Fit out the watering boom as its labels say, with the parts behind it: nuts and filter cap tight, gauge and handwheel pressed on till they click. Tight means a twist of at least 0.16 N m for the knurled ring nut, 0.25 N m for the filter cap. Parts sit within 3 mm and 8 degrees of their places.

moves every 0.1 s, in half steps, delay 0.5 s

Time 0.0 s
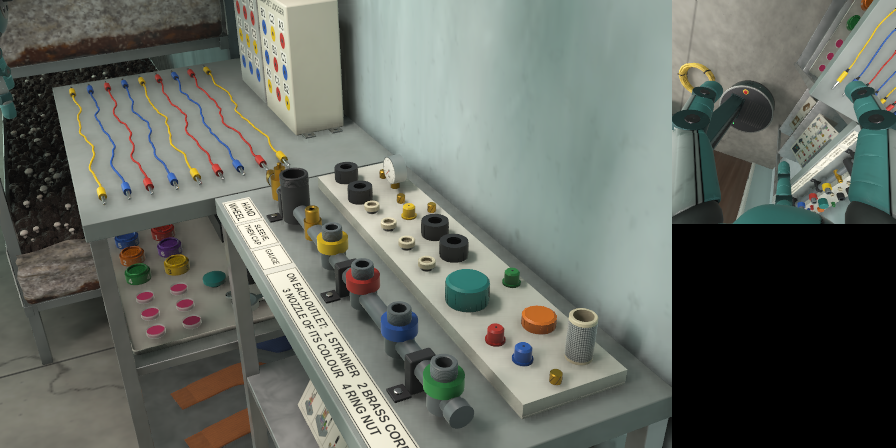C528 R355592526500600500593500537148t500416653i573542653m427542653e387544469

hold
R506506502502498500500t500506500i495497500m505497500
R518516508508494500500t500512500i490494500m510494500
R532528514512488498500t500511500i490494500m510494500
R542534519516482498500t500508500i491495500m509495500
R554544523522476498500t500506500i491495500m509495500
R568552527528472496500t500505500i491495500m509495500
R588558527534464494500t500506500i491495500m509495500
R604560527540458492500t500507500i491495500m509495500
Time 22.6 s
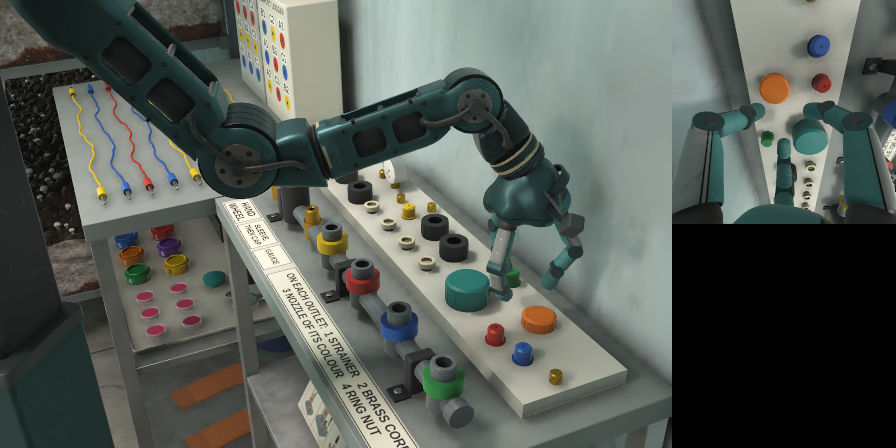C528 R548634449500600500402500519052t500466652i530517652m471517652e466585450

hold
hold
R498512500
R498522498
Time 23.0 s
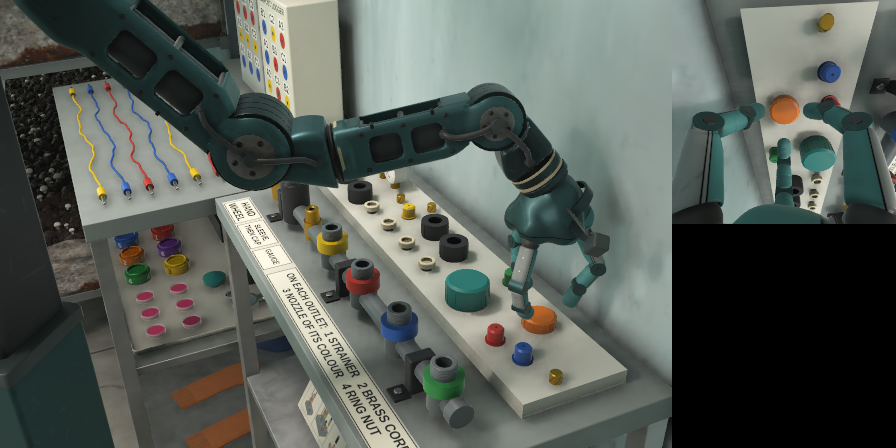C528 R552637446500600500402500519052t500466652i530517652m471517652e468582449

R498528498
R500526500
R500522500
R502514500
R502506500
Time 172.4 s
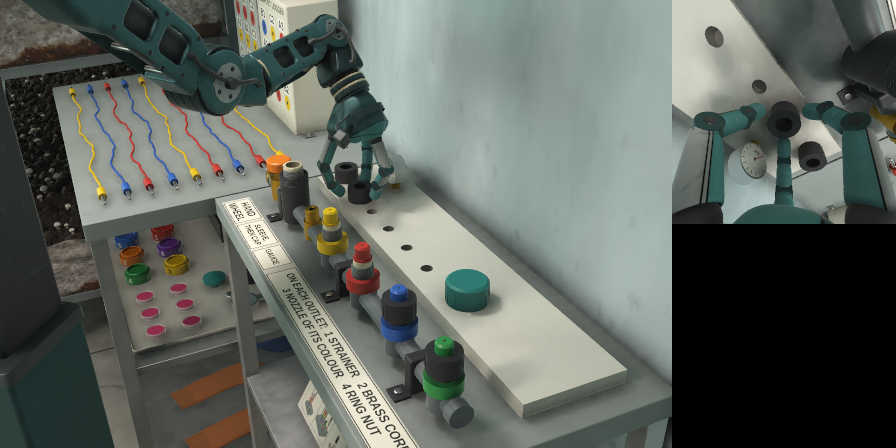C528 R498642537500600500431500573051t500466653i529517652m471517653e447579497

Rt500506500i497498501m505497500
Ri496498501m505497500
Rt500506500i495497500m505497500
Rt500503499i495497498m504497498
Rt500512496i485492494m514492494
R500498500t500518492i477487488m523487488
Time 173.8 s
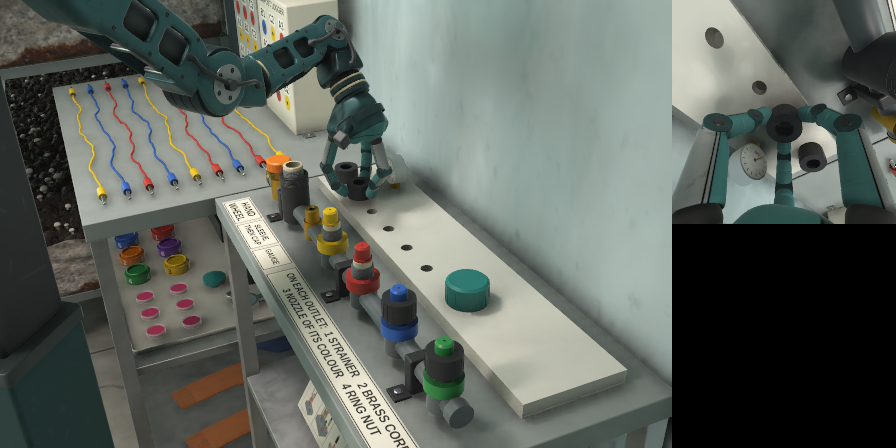C528 R498639536500600500430500572034t500475652i523513652m478512652e447581495

R497472386500460500500t500512495m516491493
R499474384498460500500i485491493
R499478384498460500500
R499480384498462500500
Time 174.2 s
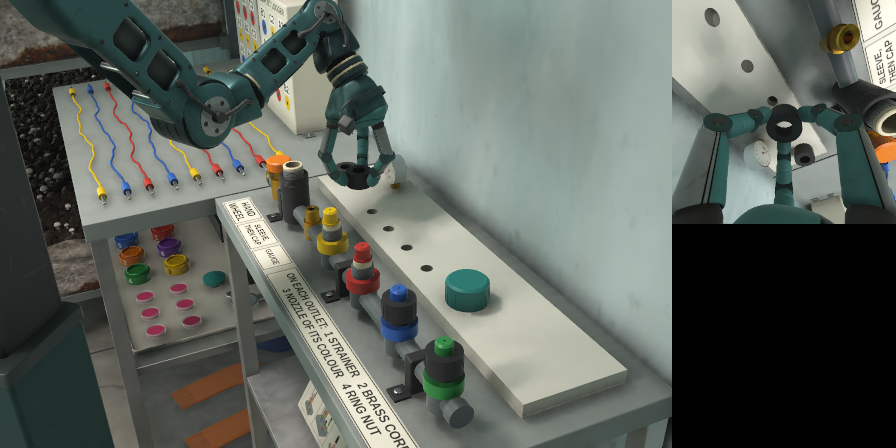C528 R498628522500600501420500560034t500475652i523513652m478512652e442591482

R497482386498464500500
R497484390500468500500
R497488404500476500500
R497492420498484500500
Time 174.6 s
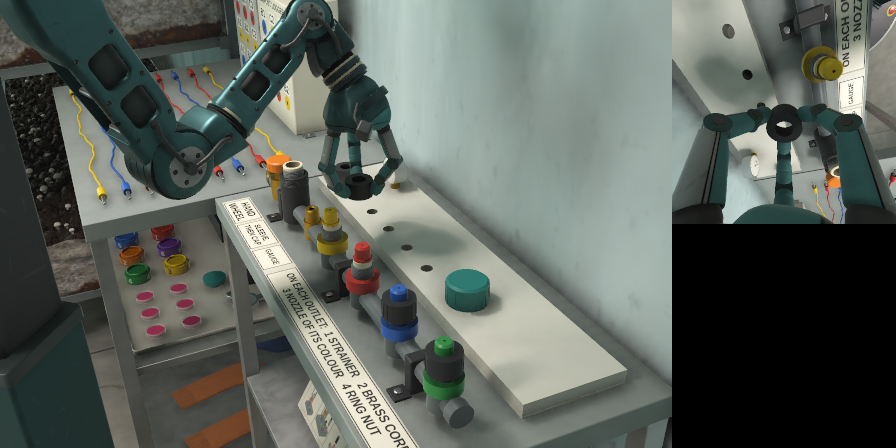C528 R498623498500600501406500535034t500475652i523513652m478513652e436598466

R499498442498490500500
R500502460
R500504476
R500504488
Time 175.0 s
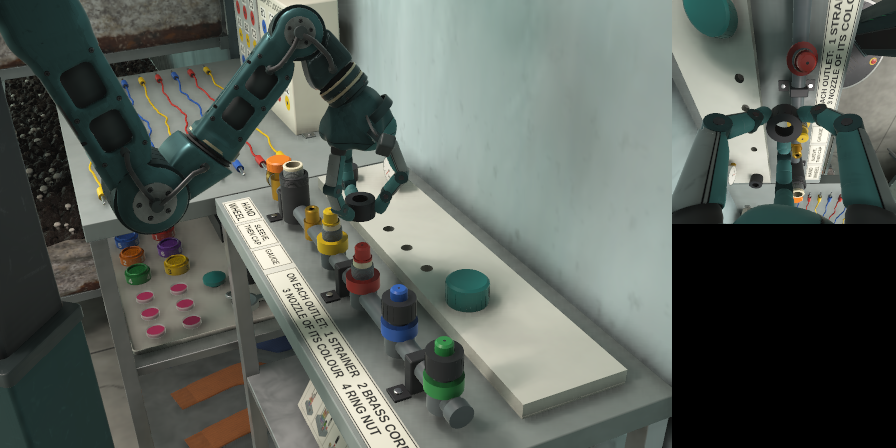C528 R497619475500600501401500512034t500475652i523513652m478513652e431601455

hold
hold
hold
R500506502500510500500
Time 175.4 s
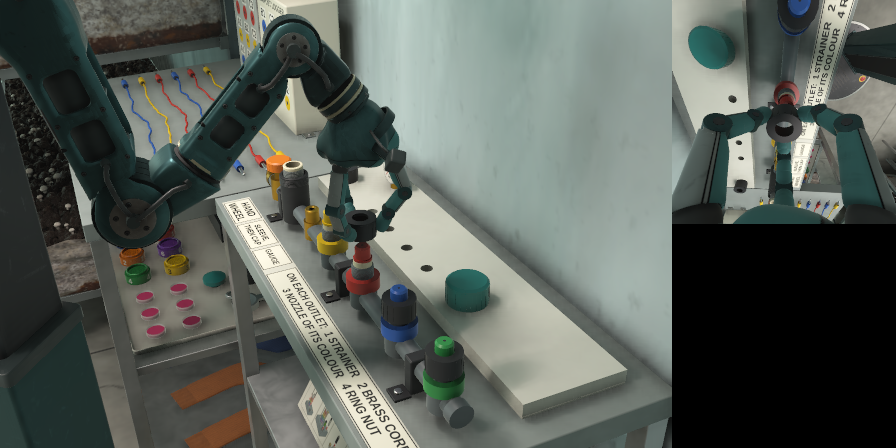C528 R497619464500600500400500505034t500475652i523513652m478513652e429602452

R500514502500520500500
R498520502500518500500
R498522500
R500524500
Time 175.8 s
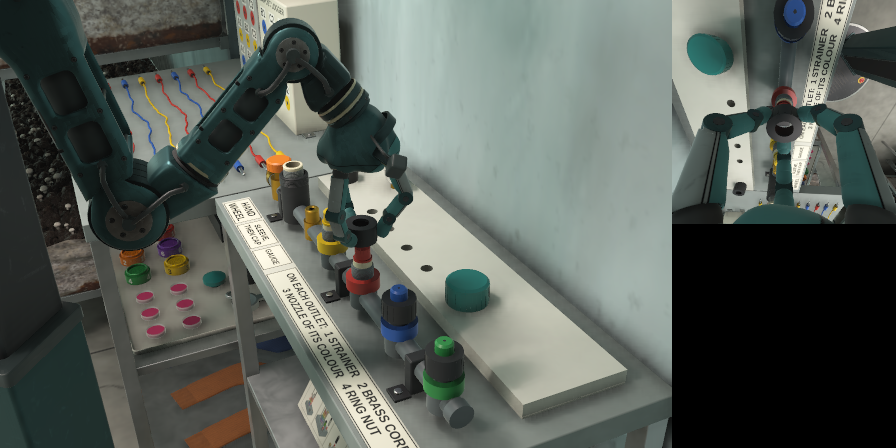C528 R497619463500600500400500506034t500475652i523513652m478513652e429602452

R500526500
R500526500
R500524500i486491494m515490493
R500520500
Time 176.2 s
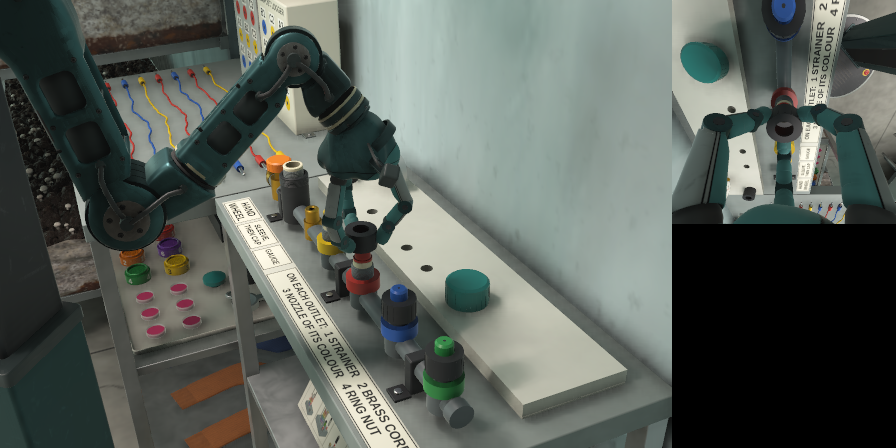C528 R497623463500600500401500516034t500475652i523513652m478513652e427602452

R500512500500498500500
R500502500500492500500
R500494500500486500500
R500494500500484500500
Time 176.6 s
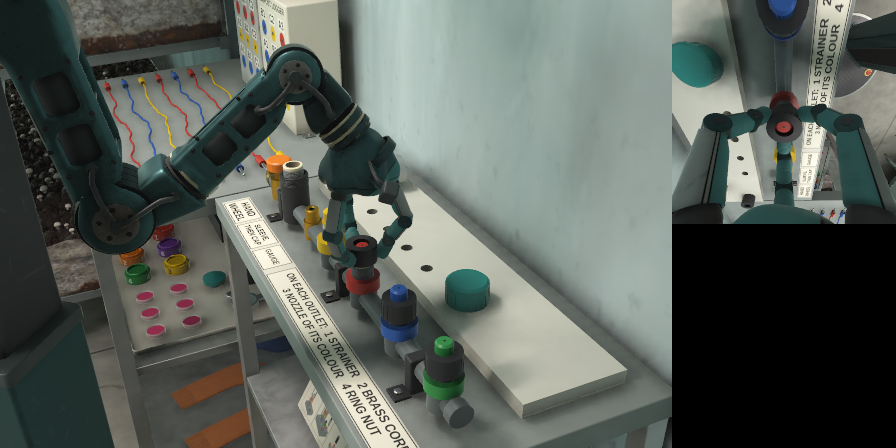C528 R497627463500600500401500516034t500475652i523513652m478513652e425603451

R500496500500488500500
R498500500500498498500m514490493
R498504500500504498500m514491493
R494506502500504500500i486491494m514491494
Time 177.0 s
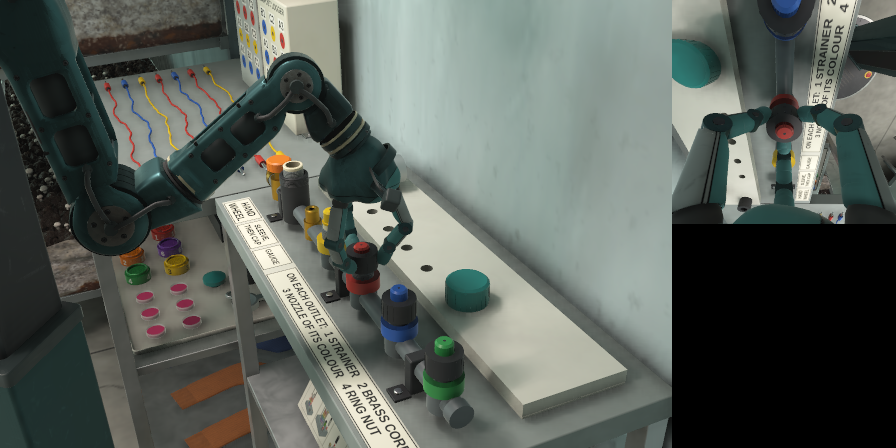C528 R497629463500600500401500511034t500475652i523513652m478513652e423603451

R492504502t500511496i486492494m514491494
R496504506t500512495m514491493
R500504508m514491493
R504504506i486491493m513491493
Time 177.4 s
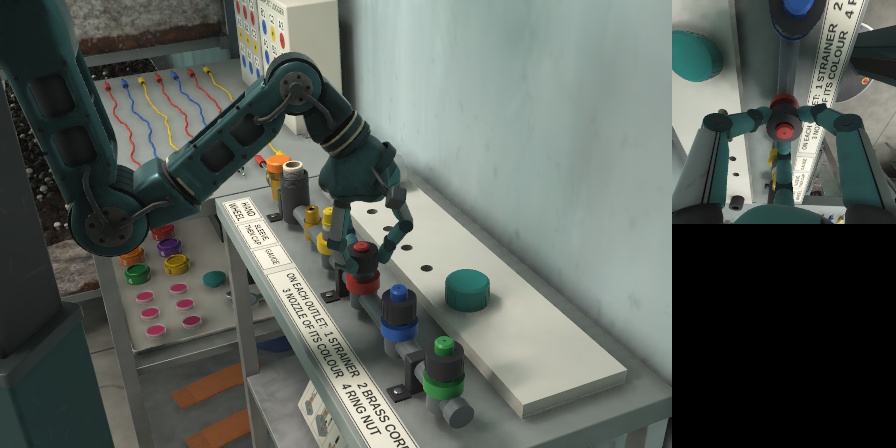C528 R497629463501600500400501508034t500475652i523513652m478513652e423603451

R506504502t500513495i484490493m514490493
R506504498t500514494i483489492m516489492
R504504494t500515494i482489491m517488491
R500504492i482489491m517488491
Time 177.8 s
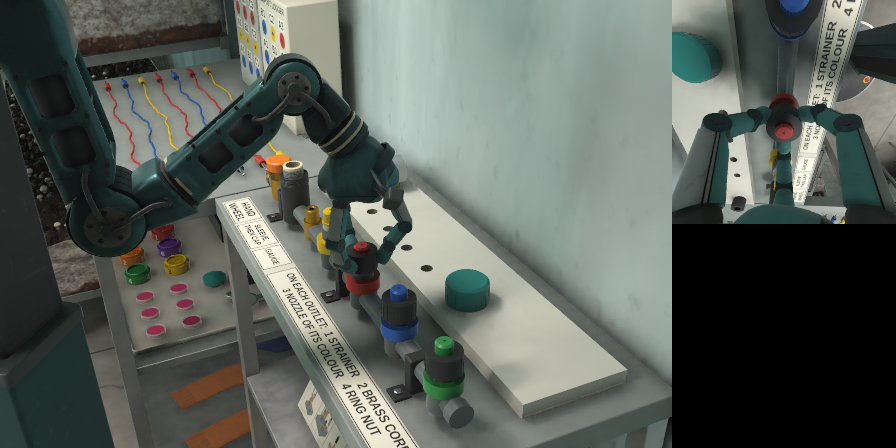C528 R497629463501600500400501508034t500475652i523513652m479512652e423603451

R494504494i482489491m518488491
R492504500i482488491m519488490
R492504504500502502500t500516493i482488491m519487490
R496504502500506502500i482488491m519488490
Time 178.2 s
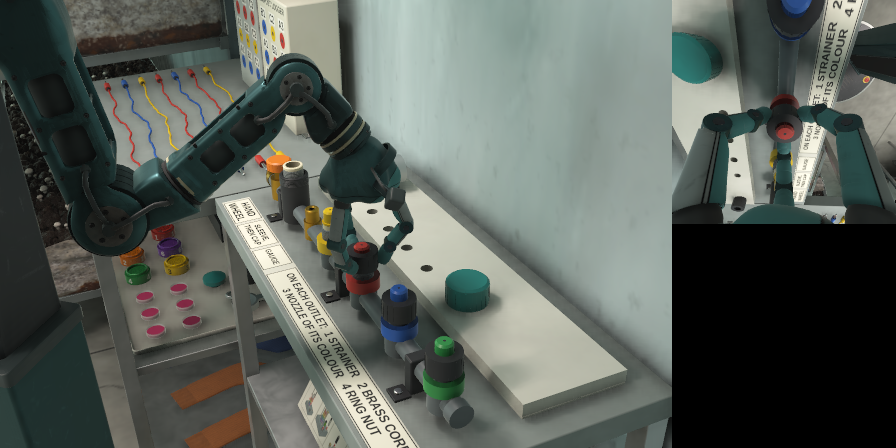C528 R497629463500600500400500508034t500475652i523513652m478512652e423603451

R500504502500516502500i482488491m518488490
R500504502500548502500i481488491m519487490
R500504500500580502500i481488490m519487490
R500504500500598500500t500517493i481488490m519487490
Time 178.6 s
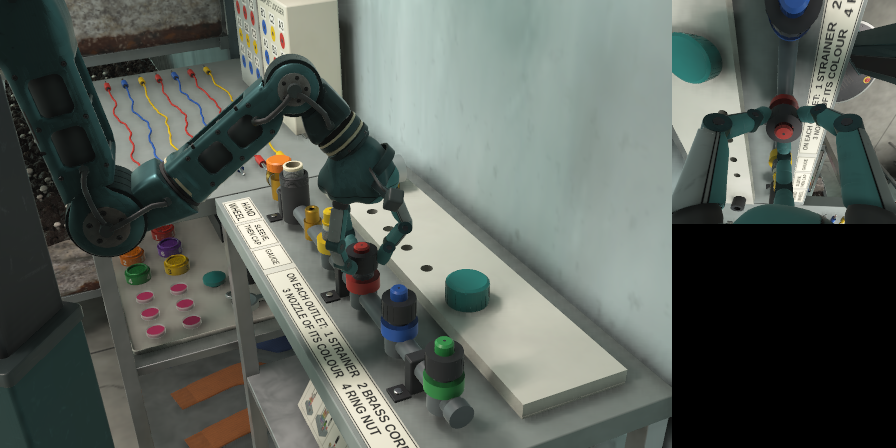C528 R497629463501600500400501509034t500475652i522513652m479512652e422603451

R500504500498596500500i481488491m519487490
R500504502498562500500i481488491m519487490
R498504502500526502500i481488491m519487490
R498504500500506502500t500516493i481488490m519487490
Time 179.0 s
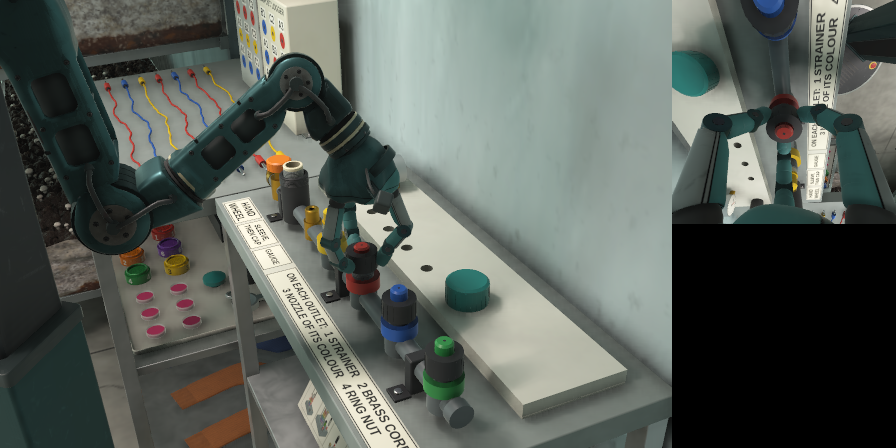C528 R497629463500600501408500538034t500475652i522513652m479512652e425602452

Ri481488491m519487490
Ri481488491m519487490
Rt500512495i486491493m514490493
R500502502t500504498i495497498m505497498
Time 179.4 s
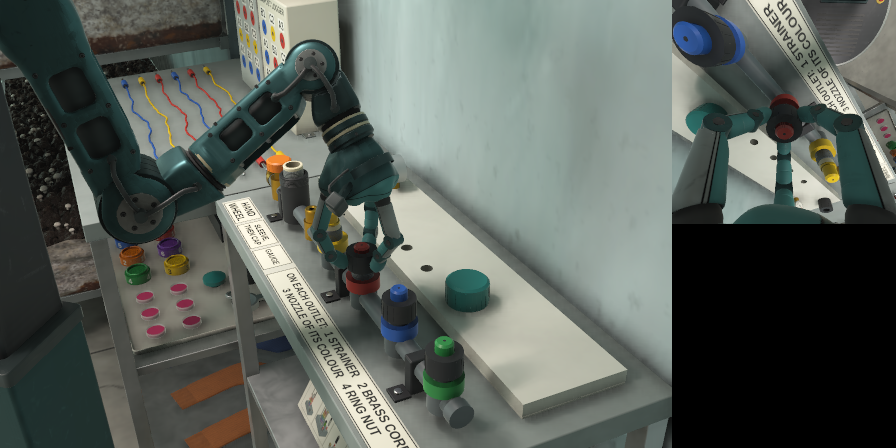C528 R497629463501600500433501575034t500475652i523513652m479512652e430601455

R504502502t500499500i501500500m499500500
R508502502t500499500
R510500502t500499500i501501500m498501500
R512500502t500498500i501500500m498501500
R516498506t500494500i503502499m494503500
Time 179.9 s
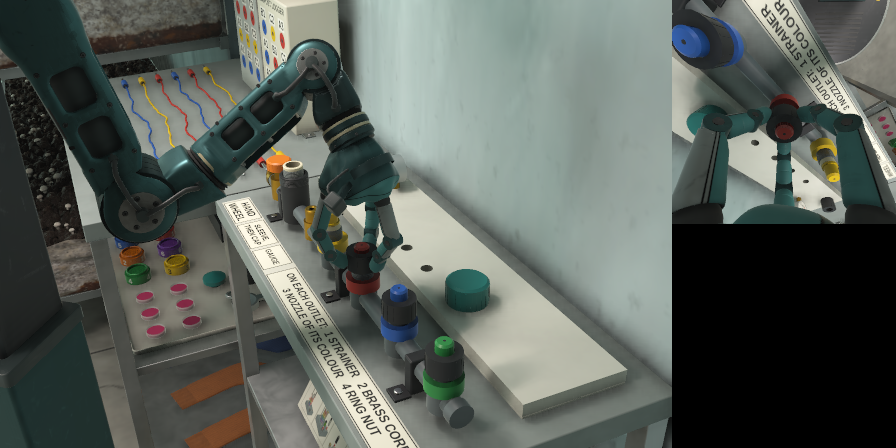C528 R497629463501600500434500575034t500475652i523513652m478512652e430601455

R522500528t500493500i503502499m494504500
R529500550i501501499
R557500549t500497501
R580502521m498501501
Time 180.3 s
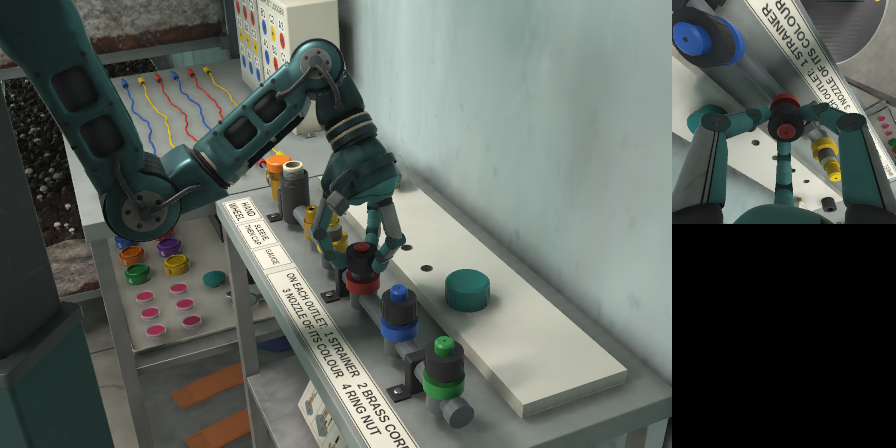C528 R498629463500600500434500575040t500473652i527516652m477513652e432601456

R572500465i493496499
R537500418i494496500
R477502416
R429504451
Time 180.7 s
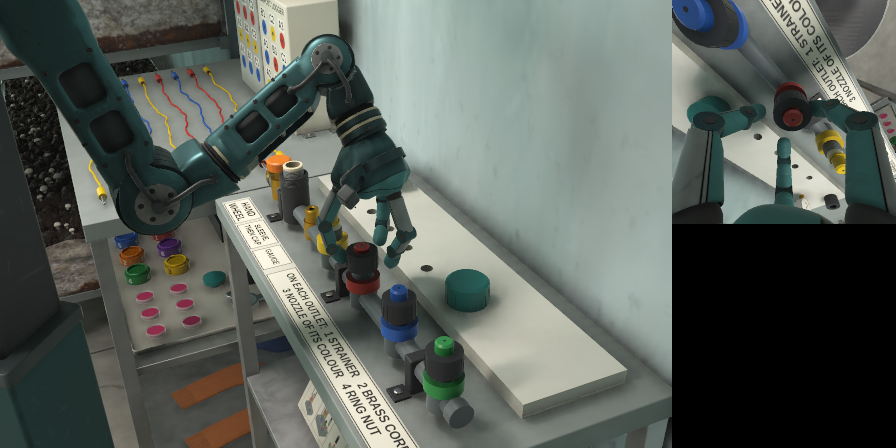C528 R503629469500600500434500575056t500466652i536521653m471517652e438599460

R418504501i503502501
R437502543i505503502
R477502568
R515504572
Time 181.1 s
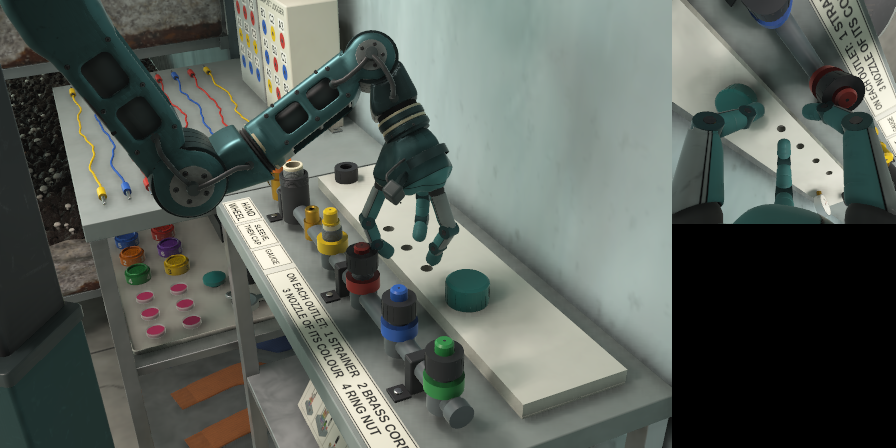C528 R514629462499600500435500576052t500465653i528516651m469518653e443597457

R557502551i497498499
R582500519i495497498
R568498463i494496498
R533500418
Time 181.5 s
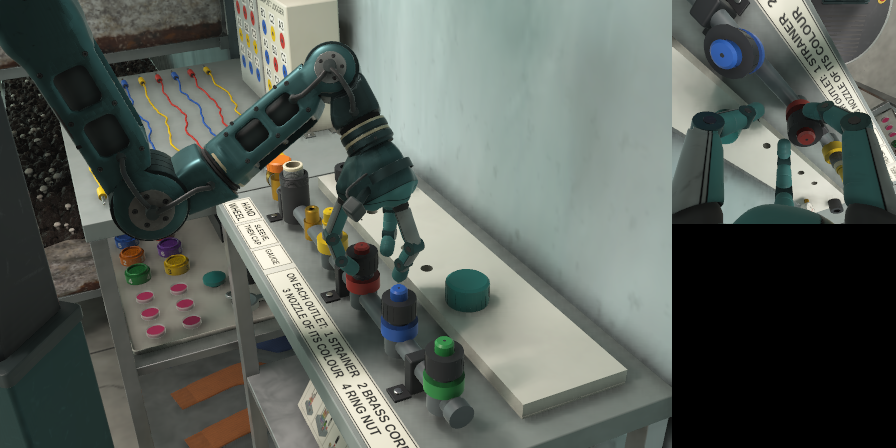C528 R501629460500600500434500575055t500465653i532519653m469518653e434600455

R475502420
R429504453
R420504501i504503501
R437504541i506504502
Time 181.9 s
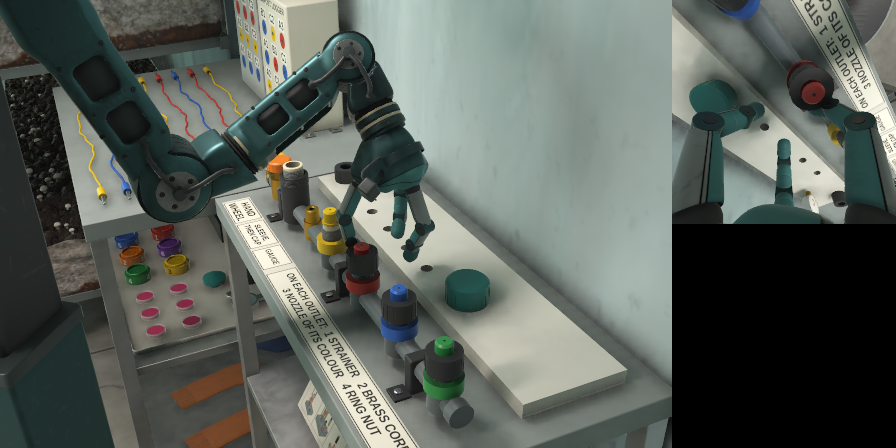C528 R512630471500600500434500575055t500465653i532519653m469518653e444596461

R475504570i506504502
R511504576
R555502555
R580502519i495497499
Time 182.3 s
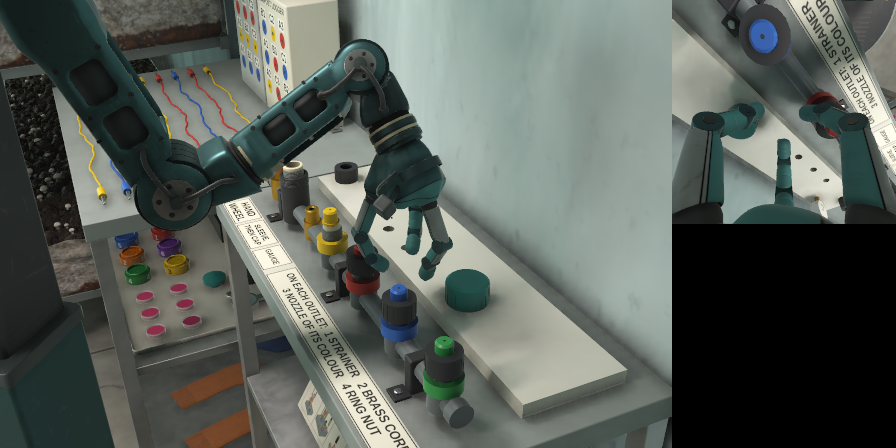C528 R506630458500600500434500576050t500465653i526515651m469518653e436600455

R568500461i494497499
R535498418i494496499
R475504416i498499499
R429506449
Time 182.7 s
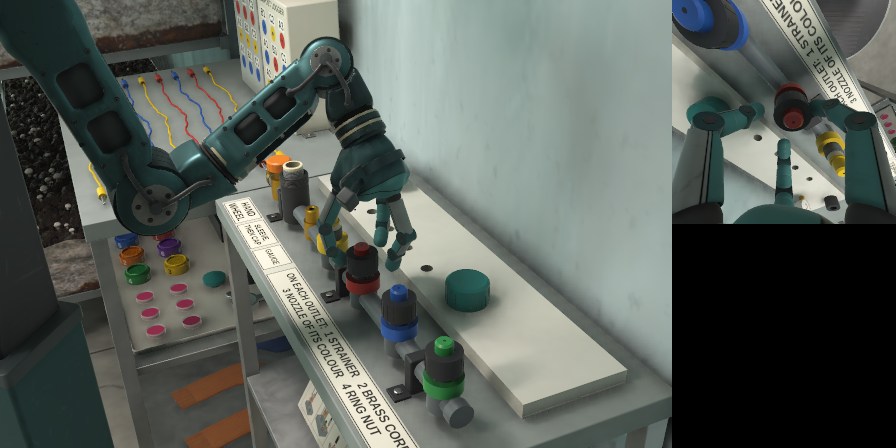C528 R503630470500600499434500575058t500465653i536521654m469518653e438599460

R418506501i504502501
R437504541i506503502
R475502570i505503502
R513504576
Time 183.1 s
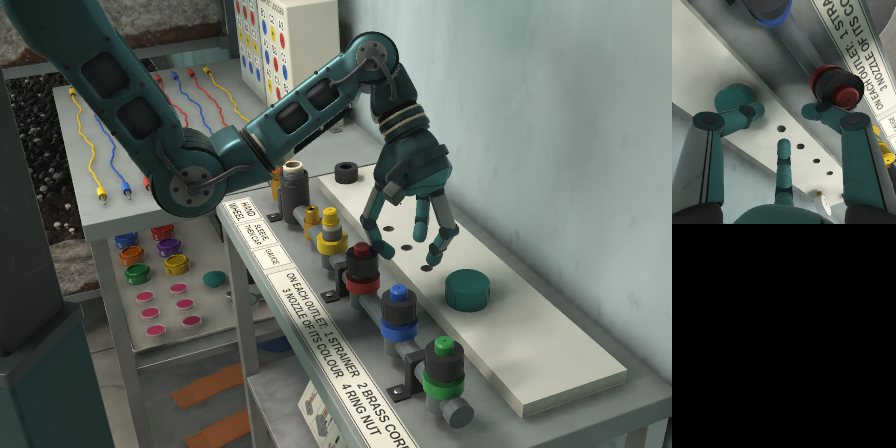C528 R514630462499600500435500576052t500465653i527516652m469518653e443597457

R553502557i497498499
R576502523i495497499
R566500463i495497499
R531500414i497498499
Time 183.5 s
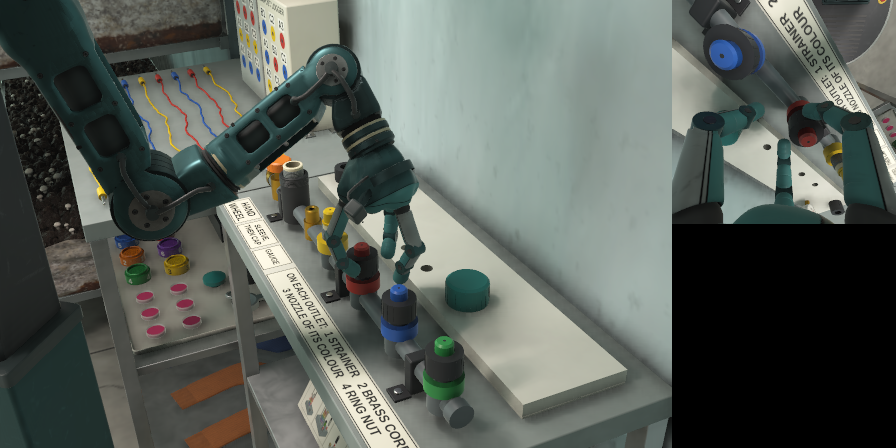C528 R501630462500600500434500575056t500465653i533519653m469518653e433600456

R473500404
R425506433
R412504491i506503501
R428498537
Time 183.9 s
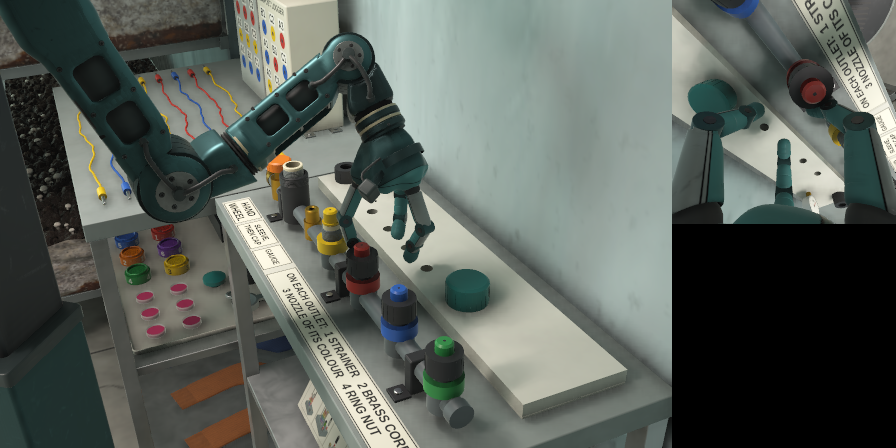C528 R511631472500600500434500575055t500465653i532519653m469518653e444596461

R455498543i501501501
R480502524
hold
hold
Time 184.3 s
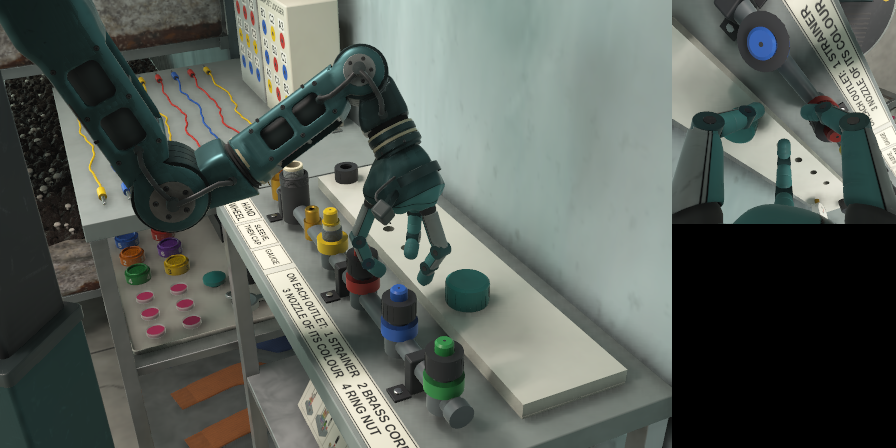C528 R505631456500600500435500576053t500465653i529517652m469518653e434600454

hold
hold
hold
hold
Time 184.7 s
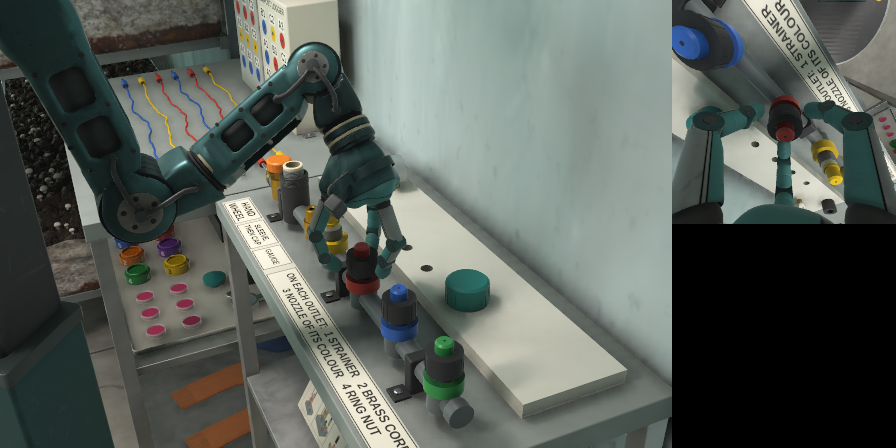C528 R497631463500600500434501575054t500465653i531518653m469518653e430601455

R500500500500468500500t500506500i495497500m505497500
R500500500500438500500
R498500498500422500500t500506500i495497500m505497500
R498498500502422500500t500505500i495497500m505497500
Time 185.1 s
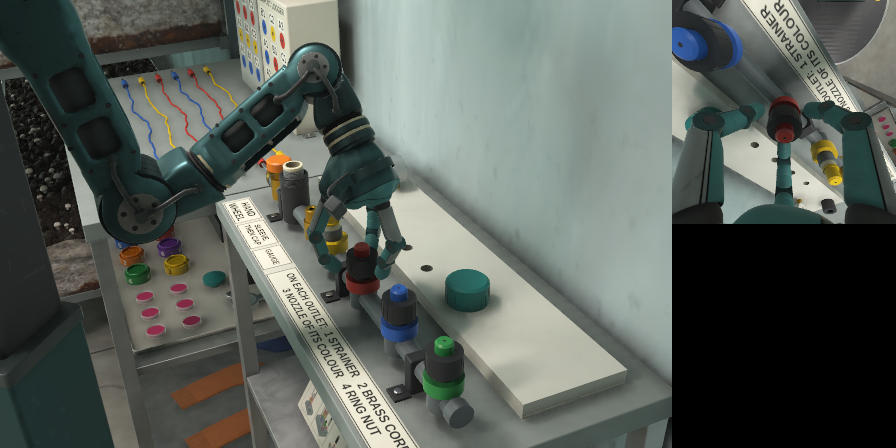C528 R497630463500600500434500575054t500465653i531518653m469518653e430601455

R500498500502422500500t500505499i494496498m506496498
R502500500500426498500t500515494i482489491m518489491
Rt500518492i479488489m521488489
R500500500500498500500t500515494i482489491m518489491
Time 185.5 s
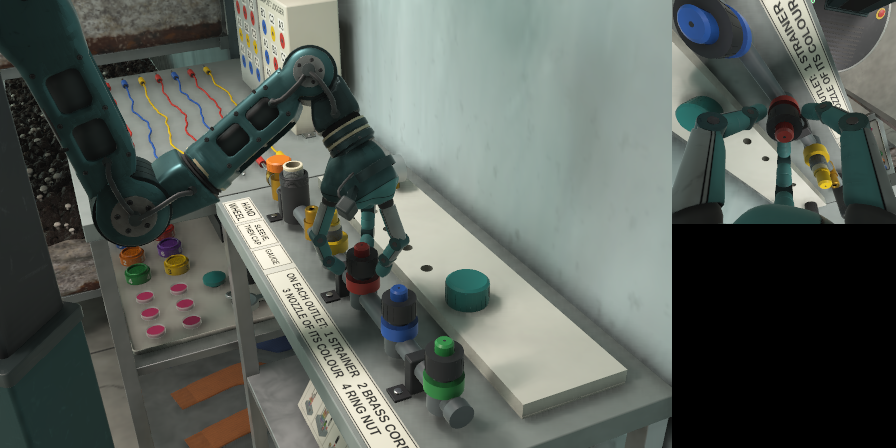C528 R497631463500600500416500554044t500470653i527515653m473515653e426602453

R500498500500546500500t500515494i481489491m519489491
R500498500500580500500t500515493i481489490m519489490
R500500500500600500500
R500498500500604500500
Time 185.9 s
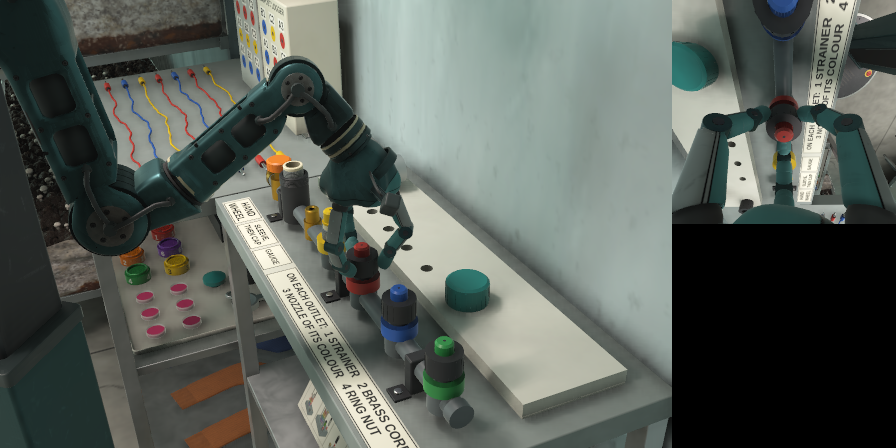C528 R497631463500600500400500505034t500475652i522513652m478513652e422603450

R500498500500604500500t500516493i480488490m520488490
R500498500500598500500t500519492i477487488m523487488
R500498500500564500500t500519491i476486486m524486486
R500500500498528500500i477487487m524486487
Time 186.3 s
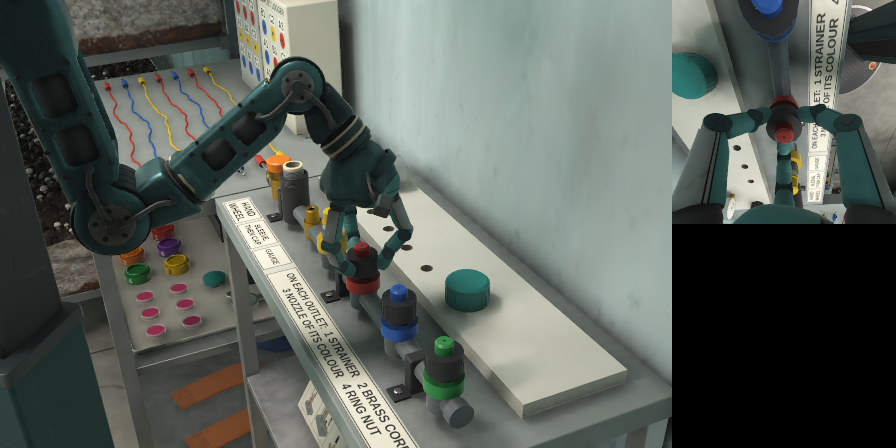C528 R497631463500600500408500540034t500475652i522513652m478513651e426602453

Rm523487487
R500498500
Rt500514494i482490491m518490491
Rt500505499i494496498m506496498
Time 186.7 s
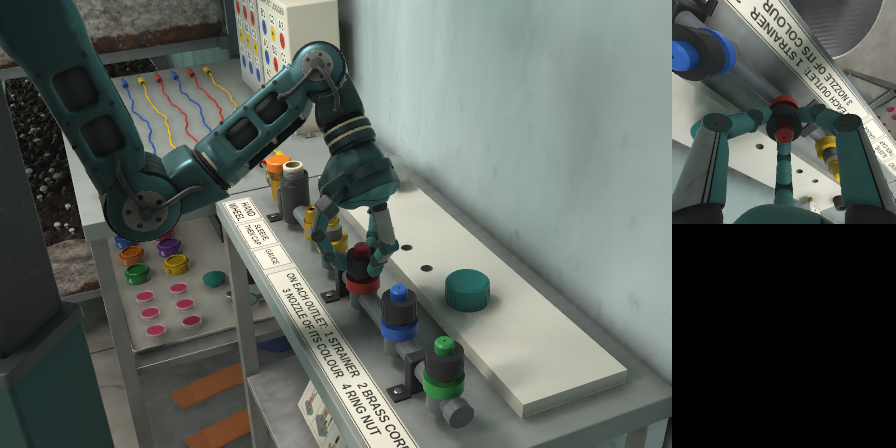C528 R497630463500600500454500589034t500475652i522513651m478513651e433600457

Rt500499500i501500500m499500500
R500500500t500499500
R500500500502502500500t500499500i501501500m499501500
Rt500498500i501501500m499501500
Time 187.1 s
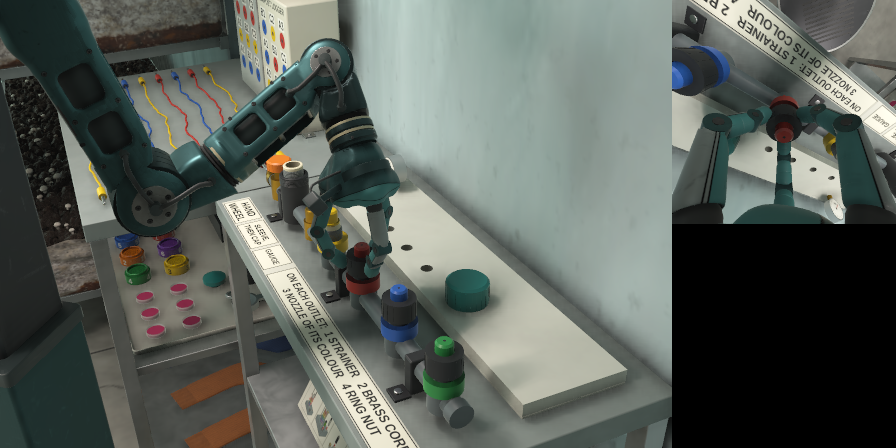C528 R497630463500600500457500590034t500475652i522513651m478513651e434600457

R500500500500500500500t500495500i504502500m496502500
R500490500500496500500t500495500i505503500m496502500
R500478502500488500500t500496500i504502500
R500462510500478500500
